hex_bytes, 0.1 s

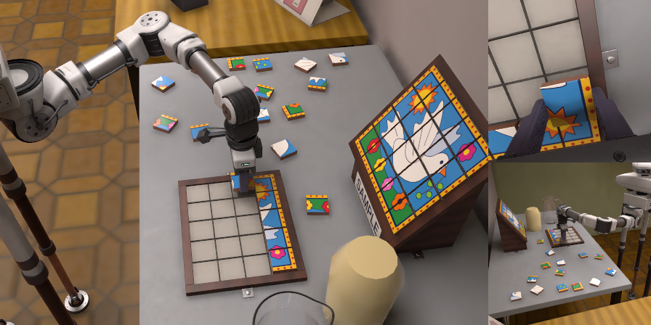R -10 908 801, 0 100 0, -15 0 99, 50. Base. Camera 960, 0 73 68, 100 1 0

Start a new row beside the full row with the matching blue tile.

7F8804847800800800945800800800
